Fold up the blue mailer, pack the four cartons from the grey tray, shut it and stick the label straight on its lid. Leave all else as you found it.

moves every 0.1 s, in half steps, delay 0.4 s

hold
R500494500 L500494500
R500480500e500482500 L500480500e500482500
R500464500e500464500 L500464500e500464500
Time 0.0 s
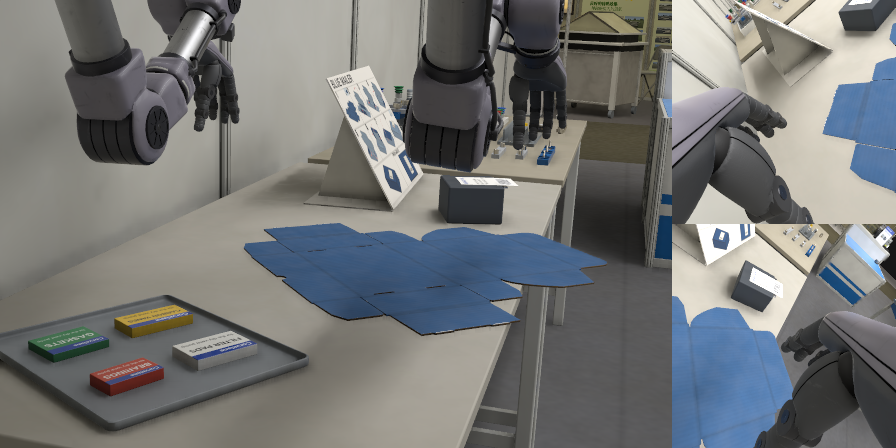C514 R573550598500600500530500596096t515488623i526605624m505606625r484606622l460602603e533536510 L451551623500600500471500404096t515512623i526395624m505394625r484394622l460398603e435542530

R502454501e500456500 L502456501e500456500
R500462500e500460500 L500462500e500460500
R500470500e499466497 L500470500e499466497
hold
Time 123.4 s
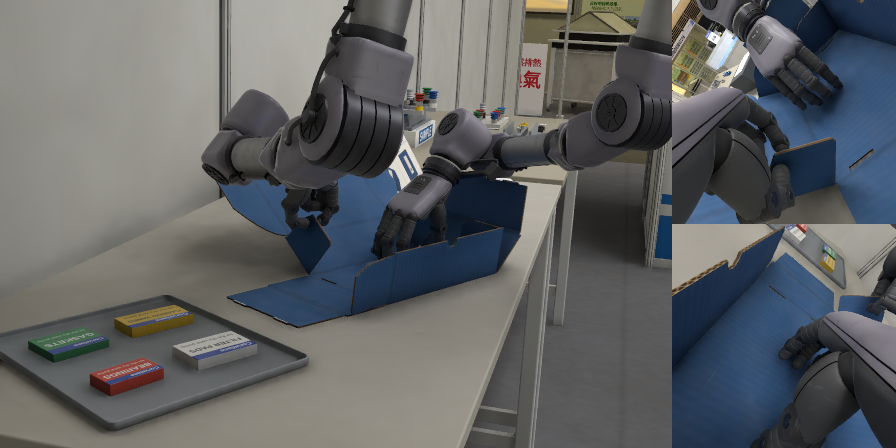C514 R535603603499600499425499434082t514496624i525594626m505592624r485594622l462592608e605537567 L493588588492596528426513434000t513463607i521450611m505456567r488459559l473462554e505535491

L522528474509502508500
L520528477506502509500
L514524485503502507500t506479491m500499499r500499499l500499499
L508516491501502503500
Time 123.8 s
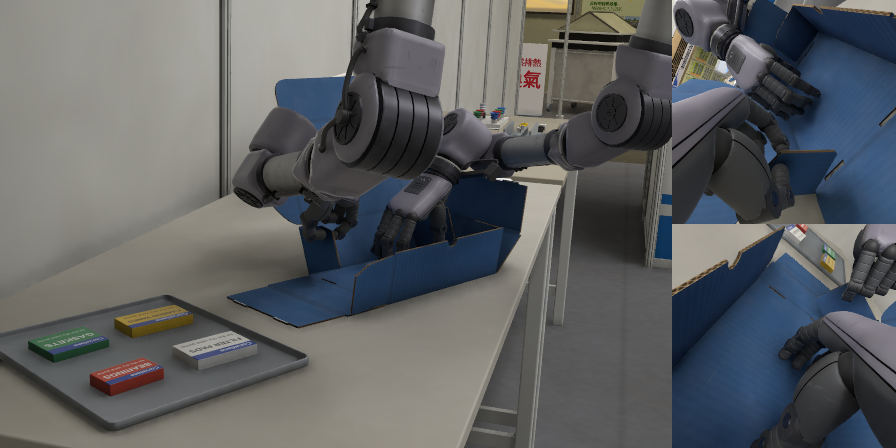C514 R535603603499600499425499434082t514496624i525594626m505592624r485594622l462592608e605537567 L499591581483591538425513435000t513462606i521450611m505456565r488459557l473461552e514533479

hold
hold
hold
R513498492501504498500 Lt506480490i498523477
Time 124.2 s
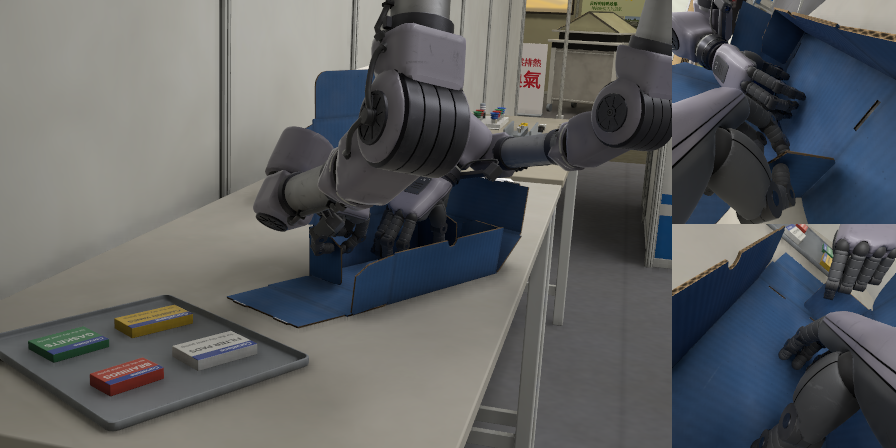C514 R535603603499600500425499434082t514496624i525594626m505592624r485594622l462592608e605537567 L501594578478588543425513435000t514462606i521450611m505455563r488457556l472460551e520531474

R513462487
R508428488500504500500i500496500
R503416492t500489498i501507499m500504500
R503416492
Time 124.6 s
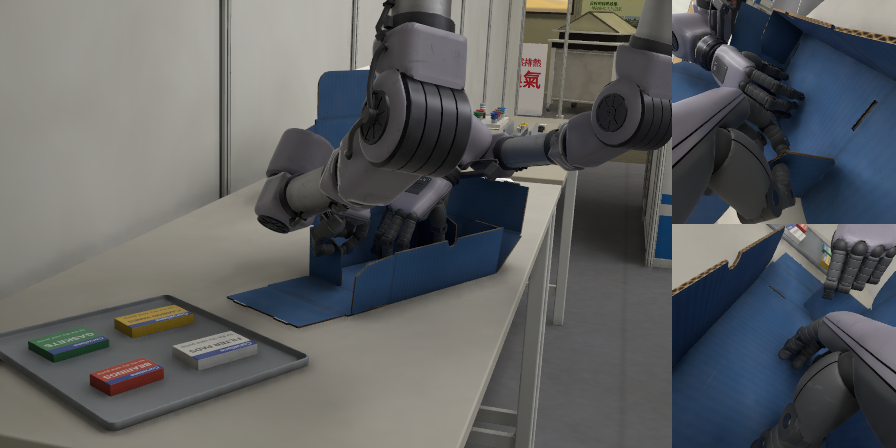C514 R536602603500600500425500434079t514499625i525593626m505592624r485594622l462592608e605537567 L501594578478588543425513436000t514462607i521450611m505455563r488457555l472460551e521531474

R504438493498502499500
hold
R503496499t500499500
hold
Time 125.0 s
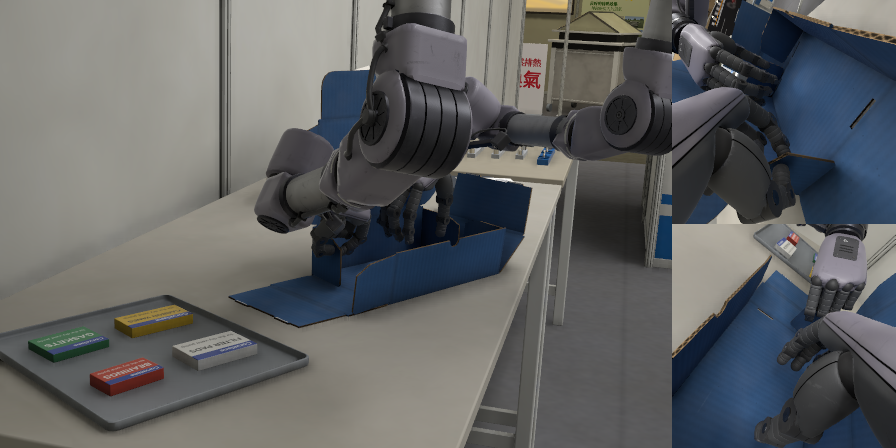C514 R537590601500600500423500436064t515510626i524587626m505590625r485594622l462592608e606538561 L502594577478588543424513436000t514462607i521451611m505455563r488457555l472460551e521531474

Lt507480490i499523476
R500500500 L500500500500500500500
hold
hold
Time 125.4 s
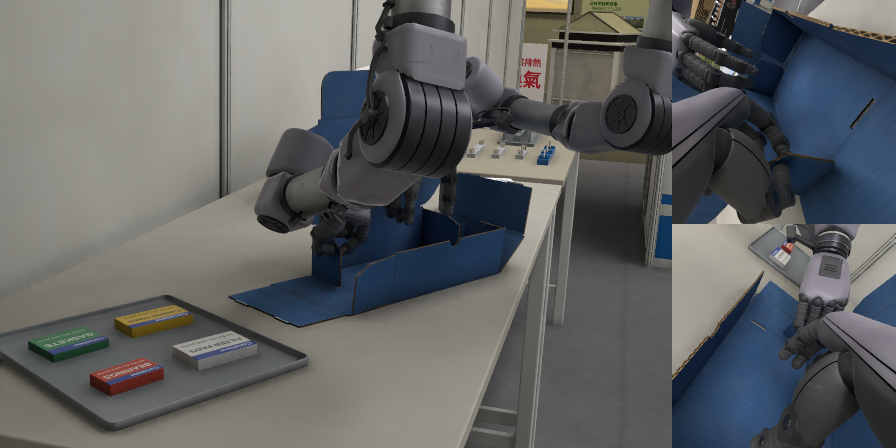C514 R538582600500600500423500437080t515499624i525594625m505594625r485594622l462592608e606537559 L502594577478588543424513436000t514462607i521451611m505455563r488457555l472460551e521531474

hold
hold
R501490498 L504510498
R502480497 L504514498497502501500
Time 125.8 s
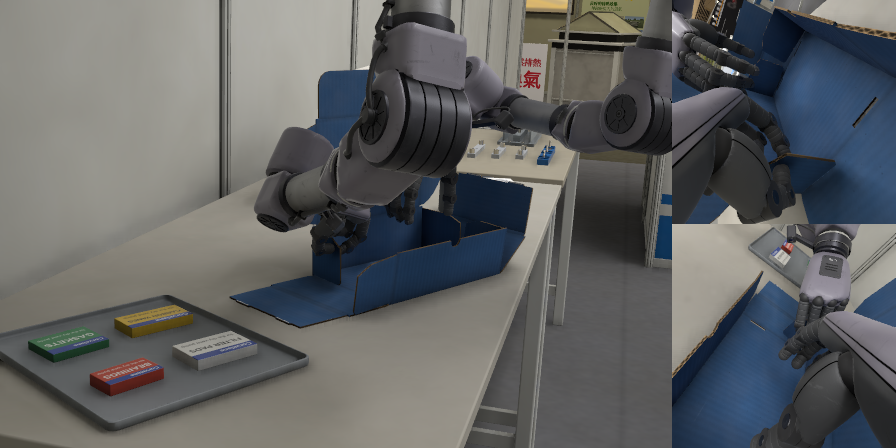C514 R538582600500600500423500437080t515499624i525594625m505594625r485594622l462592608e606537559 L501594578478588543424513436000t514462607i521451611m505455563r488457555l472460551e520531474

R502486497
hold
hold
hold
R528472519496498507500t500503500i500497500m500496500r500497500l501496501 Lt507480491i499523475
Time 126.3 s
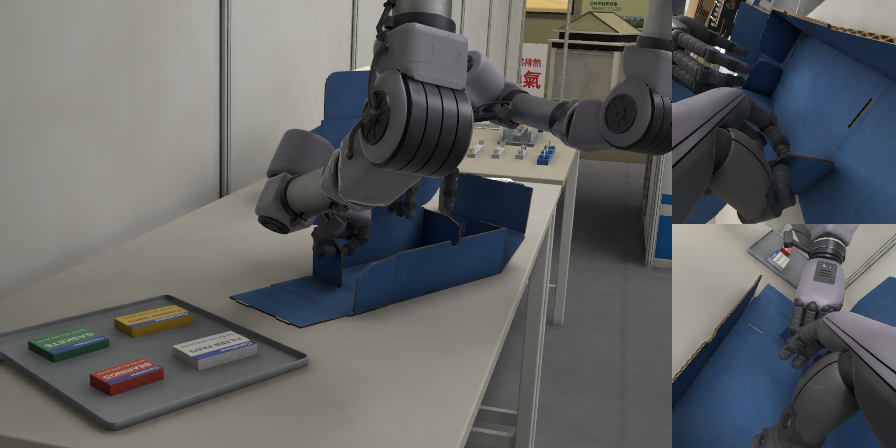C514 R538579600500600500423500437080t515499624i525594625m505594625r485594622l462592608e605537559 L502595577478588543424512436000t514462607i521451610m505455563r488457555l472460551e521531474

R557444540491498513500t500507500i499493500m500493500r501493500l501495501
R572440554488496514500t500510500i499490500m500495500r501490500l501495501
R570450558486496515500t500504500i500495500m500495500r500495500l501497500 L499506502500500500500
R572468566486498515500t500504500i500496500m500495500r500496500l500500499
R575486575488500514500t500503500m500499500r500498500l500501499
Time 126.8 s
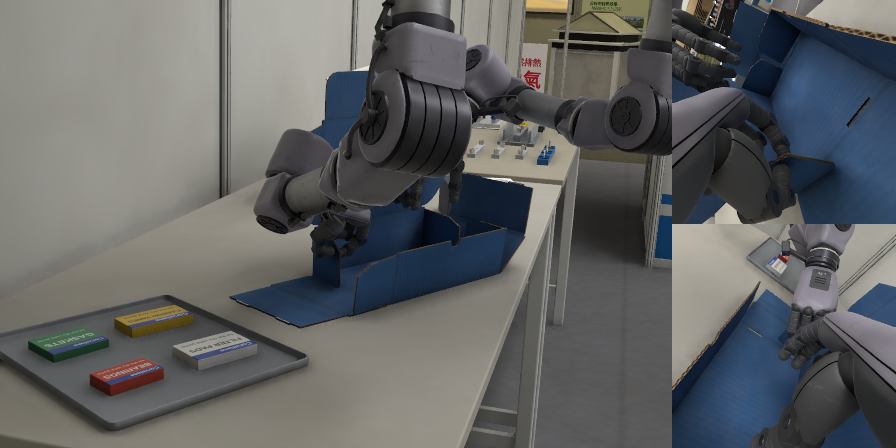C514 R542574602496600497423496436077t515500625i525592625m505592625r485593622l463589609e608538561 L502595577478588542424512436000t514462607i521451610m505455563r488457555l472460551e521531474

R570498579490500512500t501516499i499491500m500497500l499503498 L502506501
R569502581490500512500t500501500i500499500l499505498
R569504581490500512500t500506500i500497500m500496500l499503498
R566512574490500512500t499494500i500504500m500499500l499503498
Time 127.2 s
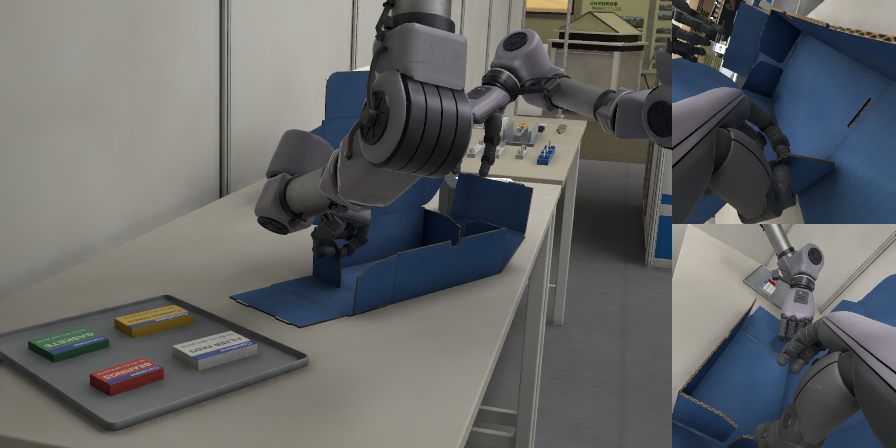C514 R557565615486598488426481436062t515508625i524585625m505585625r486585622l465581611e627537579 L502595577479588543424512436000t514463607i521451610m505455563r488457555l472460551e521531474

R557536566491500511500l499503498
R540564548496500507500l499503498
R522588524498500503500l499504498
R503592502499500502500l499504498
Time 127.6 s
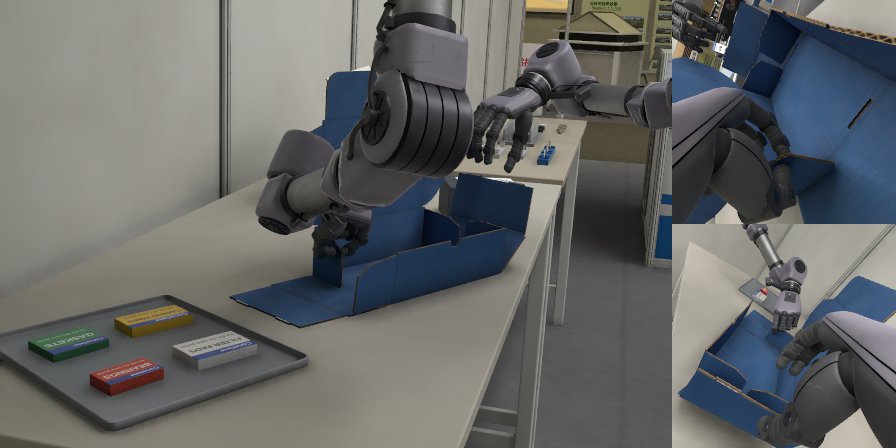C514 R571565632476595479428468438052t515514625i524581625m505583625r486584622l465581611e640531594 L502595577479588543424512436000t514463608i521451610m505455563r488457555l472460551e521531474

R470554473493500507500l499504498
R445512449486500517500l499503498 Li499523474
R437498442480500523500l499503498
R442500446481500521500l499503498
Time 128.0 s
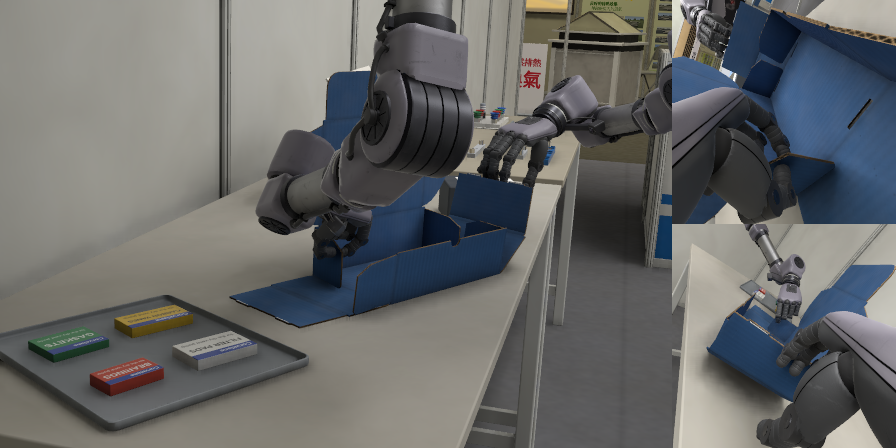C514 R579578641471592475430462440057t515511624i524583626m505583625r486584622l465580611e639528601 L502595577478588543424512436000t514463608i521451610m505455563r488457555l472460551e521531474

R446498451488500514500l499504498
R450496453498500503500l499504498
R451498454508500491500l499504498
R455504456518500480500l499503498
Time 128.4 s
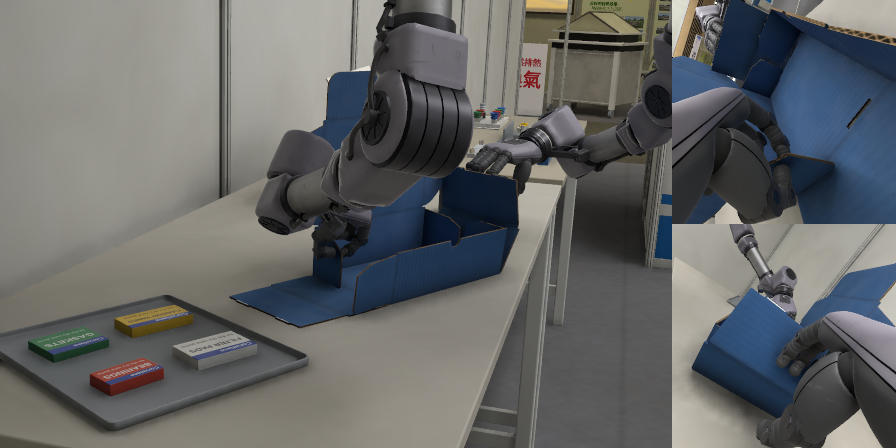C514 R567584630459584464436445445057t515511624i524583626m505583625r486584622l465580611e631531598 L502595577478588543424512436000t514463608i521451610m505455563r488457555l472460551e521531474

R457512460521500475500l499503498
R463516466521500475500i500502500l499503498
R471514474521500475500l499504498 Lt508480491
R482510481520500477500l499504498 L500506500
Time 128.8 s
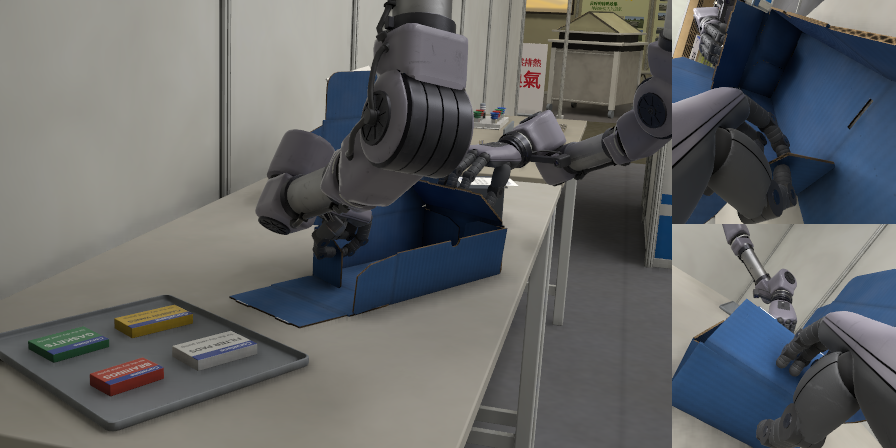C514 R558583621458583464437445446057t515511624i524582625m505583625r486584622l465580611e626535590 L502595577478588543424512436000t514463608i521451610m505455563r488457555l472460551e521531474

R490506489512500486500l499504498
Rl499504498
Ri500499500m500501501l499503498
Rl499503498
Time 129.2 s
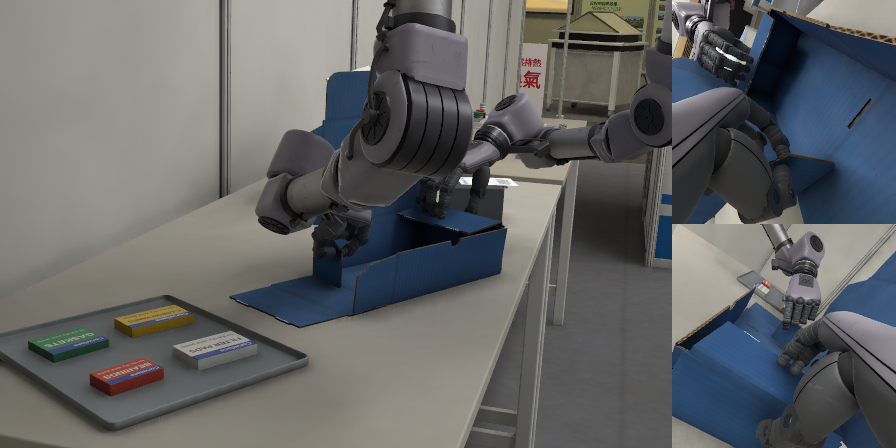C514 R550586614475594478429467438057t515511624i524584625m505583625r486584622l465580611e622537580 L502595577478588543424512436000t514463608i521451610m505455563r488457555l472460551e521531474

R500502500503500499500t500502500i500498500m500499500r500498500l499506498
R500510500511502498500t500505500i500495500m500495500r500495500l499504498
R502520501522502495500t500505500l499503498
R503524499527502499500t500505500i500495500m500495500r500495500l499502498
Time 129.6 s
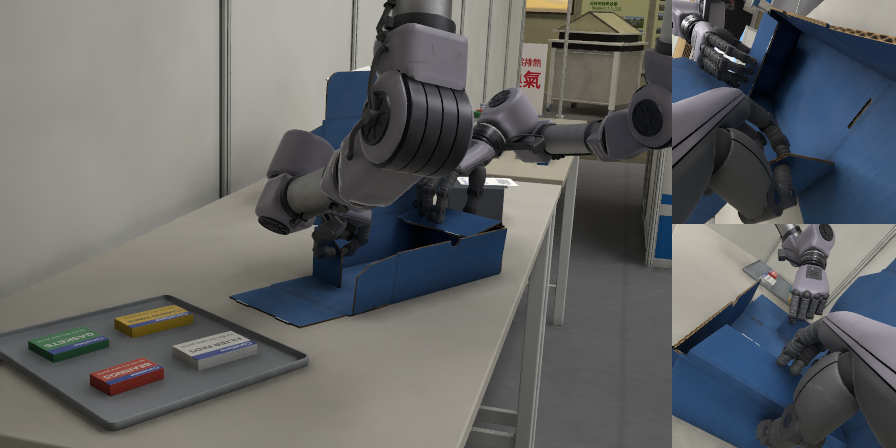C514 R549587613480597483427474437058t515511624i524584625m505584625r486584622l465580611e621537578 L502595577478588543424512436000t515463608i521451610m505455563r488457555l472460551e521531474

R506522499527502503500t501506500m500499500r500496500l500501498
R507522497526502508500t501506500l501497498
R508522498527502510500t500507499i500496499m500498499r500497500l501494499
R507518500523500515500r500496500l502492500
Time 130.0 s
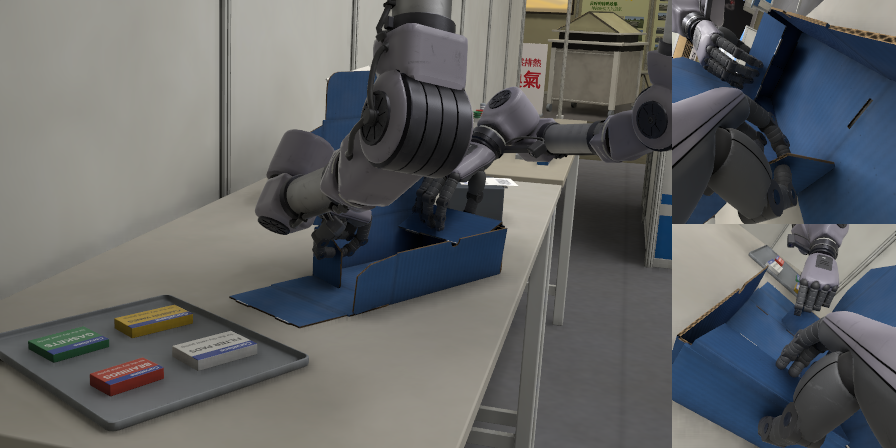C514 R549590614482598494426483435051t515514624i523580625m505581625r486579622l465581611e622538575 L502595577478588543424512436000t515463608i521451610m505455563r488457555l472460551e521531474

R509516501521500519500i500496500m500496500r500496500
R510516499518498519500t500503500i500497500r500497500l501496500
R510516499513496520500t500503500i500497500m500498500r500498500
R511516502508496520500t500503500i500496500m500498500r500498500l500498500
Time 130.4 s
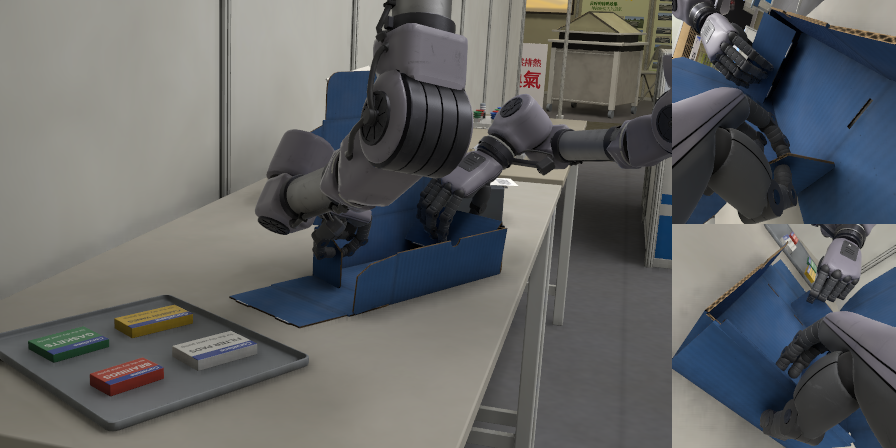C514 R551594614476596514426491434042t515521624i523576625m505579625r487575622l466577609e626538567 L502595577479588543424512436000t515463608i521451610m505455563r488457555l472460551e521531474

R511516505505496518500t500503500m500498500r500498500l500498500
R511514505500494514500t500504500i500495500m500498500r500498500
R509512504498494511500t501504500m500498500
R507510504t501504499i499493499l500499500
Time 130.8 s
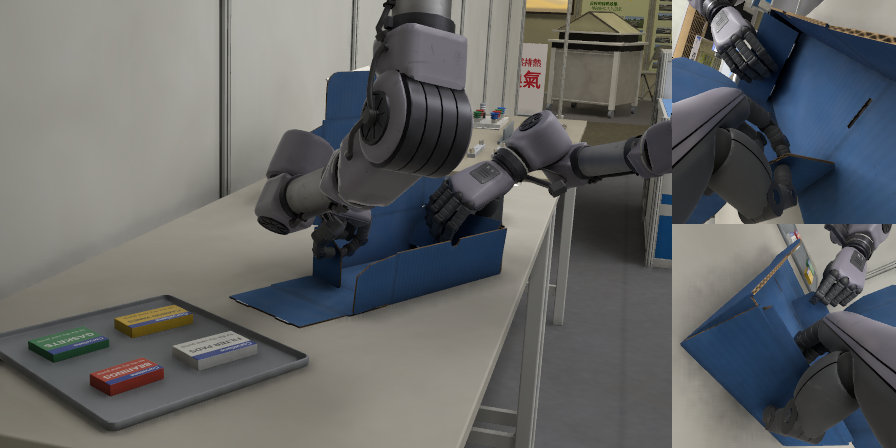C514 R552597615461589524429487431036t515524624i523574625m505576625r487572622l467572609e632537563 L502595577479588543424512436000t515463608i521451610m505455563r488457555l472460551e521531474

R505508503t501506498i499490499m500496499r500499500l500499500
R504506501501500498500t500507498i499490499m500496499r500497500l501497500
Rt500507499i499490499
Rt501508498i499490498m500496499r500497500l501497500
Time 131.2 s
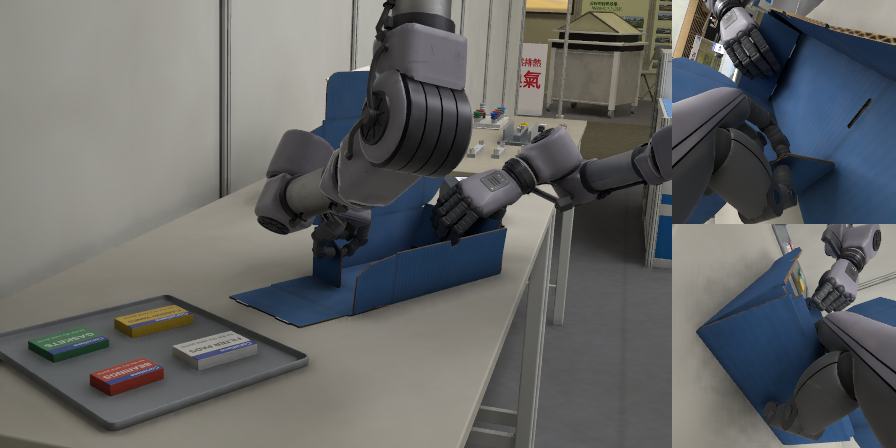C514 R553598615451584522433480429031t515529624i523575625m505574625r487570622l467571609e633537564 L502595577479588543424512437000t515463608i521451610m505455563r488457555l472460551e521531474

R502500501500500500500t501509498i499489498m500496500r500497499 L502500501
Rt501510497i499489498m500496500l500498500
Rt502512497i499489498m500496500r500497499
Rt502514496i499488498m500496499l500498500
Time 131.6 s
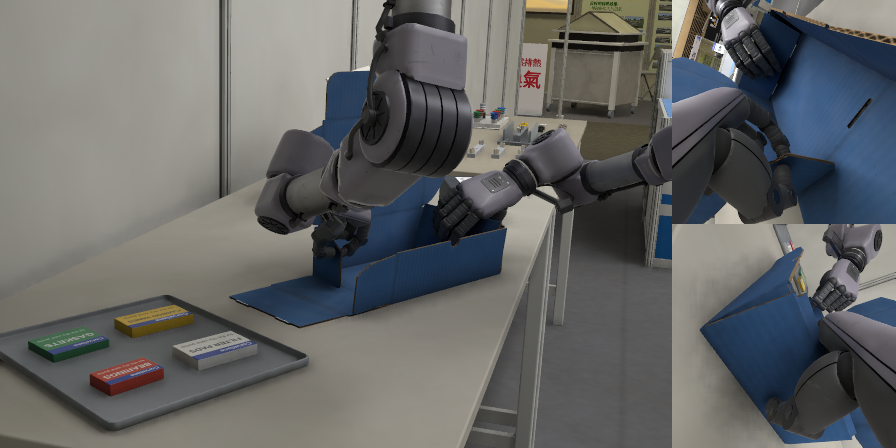C514 R553599615451584523433480429025t515532623i523572625m505571624r487568622l468568609e633537564 L502595577479588543424512437000t515463608i521451610m505455563r488457555l472460551e521531474

Rt502515495m500496499
R500500500t502517494i499487497m500495498l500498500
Rt503518494i499486497m500494499l500498500
Rt503519493i499486496
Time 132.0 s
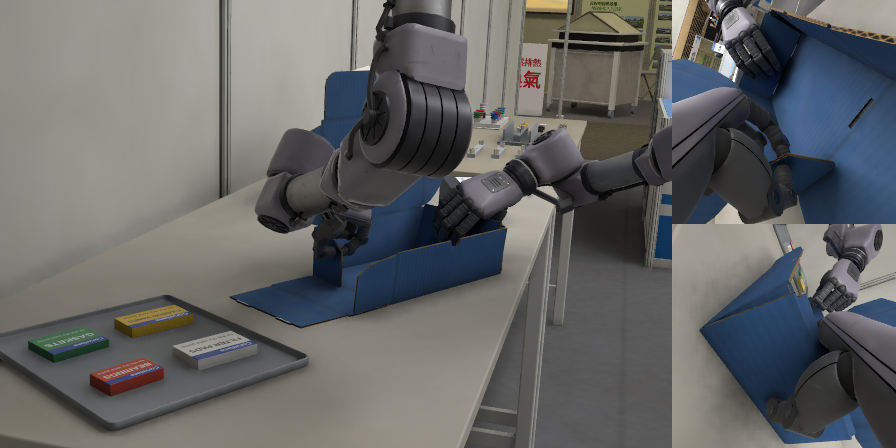C514 R553599616451584523433480429022t515532623i523570625m505569625r488566621l468566609e633537564 L502595577479588543424512436000t515463608i521451610m505455563r488457555l472460551e521531474

R500502500t503520493i499486496r500498499 L498504499
R502502501t503522492i499485496m500494498r500498499l500499500 L498506499
hold
Rt504522491i499484496m500493498r500498500l500498500
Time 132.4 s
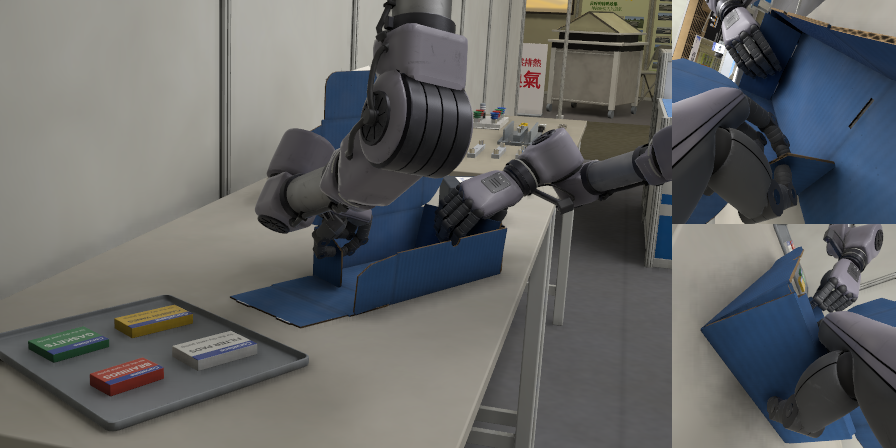C514 R553599616451584523433480429020t515533623i522568625m505567625r488566621l468564609e633537564 L502595577479588543424512436000t515463608i521451610m505455563r488457555l472460551e521531474

Rt505523490i499484495
R498498499t505524490i499484495m500493498r500498500l500498500
R498496499t505525489i499484494m500493497r500497499l500497499
R498494499t505526488m500493497l500497499
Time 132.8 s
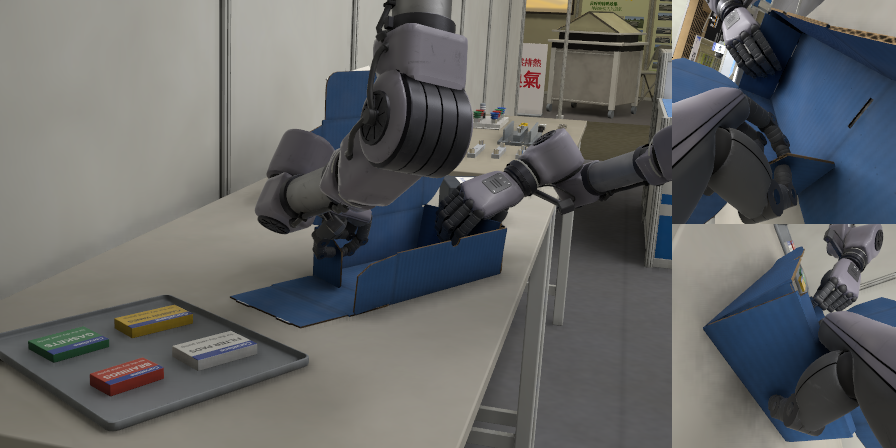C514 R553599616451584523433480428016t514535623i522566625m505566625r488565621l469563609e634537565 L502595577479588543424512436000t515463608i521451610m505455563r488457555l472460551e521531474

Rt506527488i499483494r500497499l500497499
Rt506527487m500493497l499498500
Rt506528487i499483494l499498500
Rt507529486i499483494m500492497l499498500
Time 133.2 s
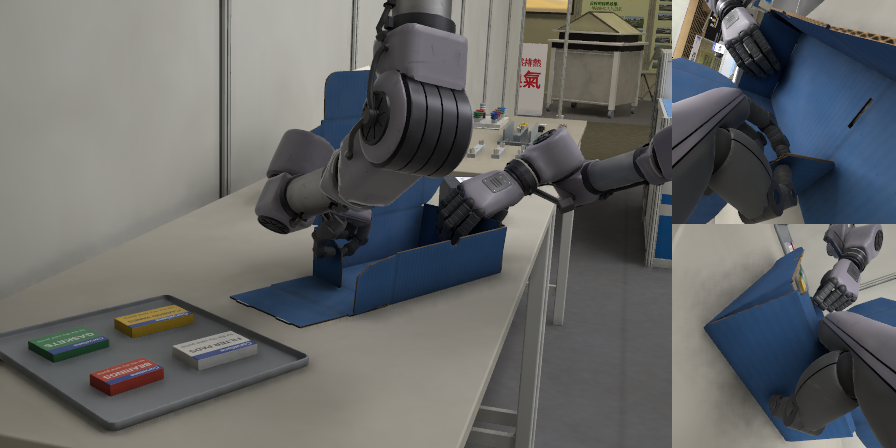C514 R553599616451584523433481428013t514536622i522564625m505564625r488564621l469563609e634537564 L502595577479588543424512436000t515463608i521451610m505455563r488457555l472460551e521531474

Ri499482494r500497499l499496499
Rt507529485r500496499l499496499 L500504500500500500500
Rt507530485i499482493m500492497l499496499
Rl499497499
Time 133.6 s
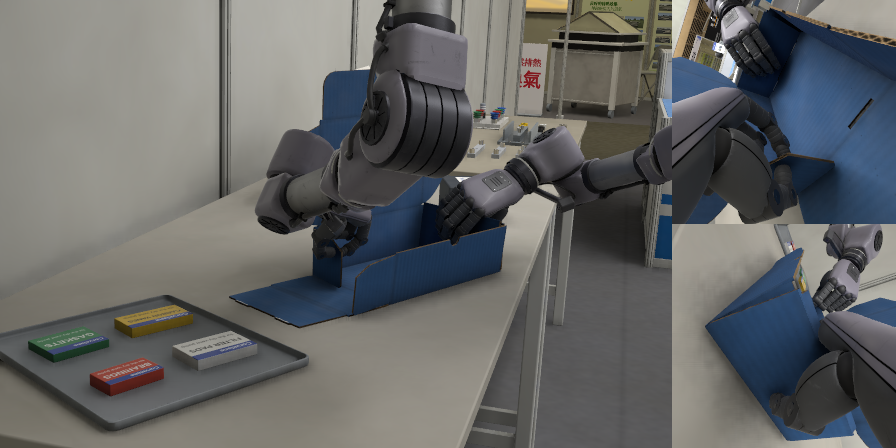C514 R554598616451584523433481428011t514537622i522564625m505564625r488564621l469563609e634537564 L502595577479588543424512436000t515463608i521451610m505455563r488457555l472460551e521531474

Rl499497499
Rl499497499
Rt508527485i499485494l499497500
R497498501499500502500i499486494r500497499l499497500
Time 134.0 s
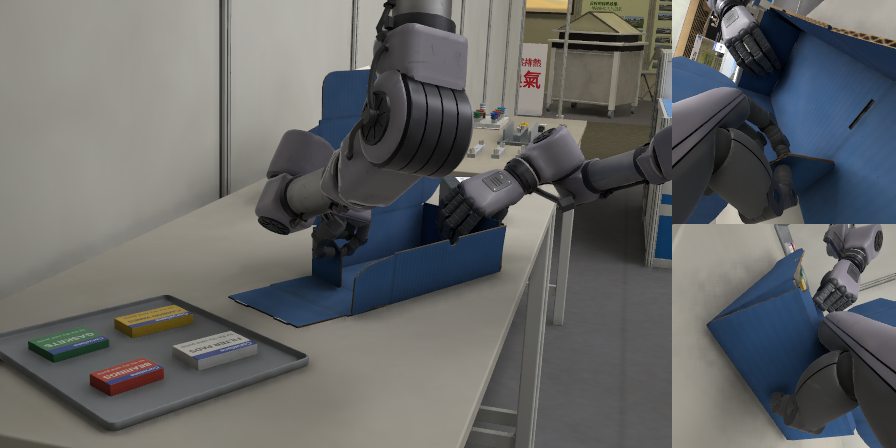C514 R554598616451584523433481428008t514539622i522562625m505562624r488563621l469563609e634537564 L502595577478588543424512436000t515463608i521451610m505455563r488457555l472460551e521531474

Rt508527486l499497500
R497498498l499496499
R497498501l499495499
R498496503l499496499
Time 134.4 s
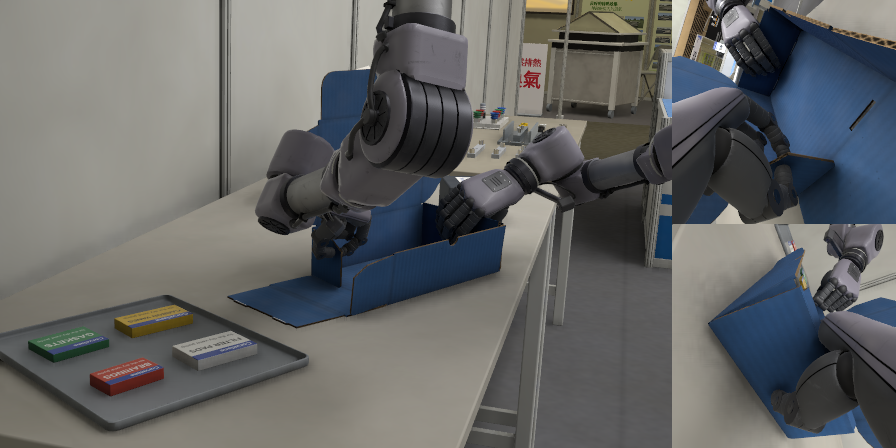C514 R554598616452585523433481428005t514540621i522560624m505561624r488562621l468564609e634537564 L502595577478588543424512436000t515463608i521451610m505455563r488457555l472460551e521531474

R498494506l499496499
Rt508526486l498496499
Rl498496499
Ri499487495l498496500
Rl498496500
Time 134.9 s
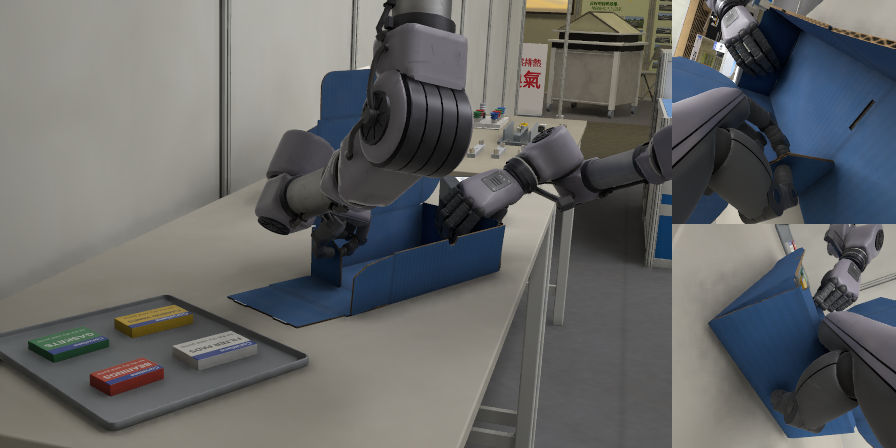C514 R553598616452585523433481428004t515541621i522559624m505561624r488562621l468564609e634537565 L502595577478588543424512436000t515463608i521451610m505455563r488457555l472460551e521531474

Rl498496500
Rl499495499
Rl499495499
Rl498495499
Rr500497500l498495499
Rr500497500l498495499
R501504498t505515494i500493498m500497499r500498500l499497500
R501512498t500501500i500499500m500499500r500500499l500499500
R500518500i500499500
R500520500m500499500
R500522500t501502499
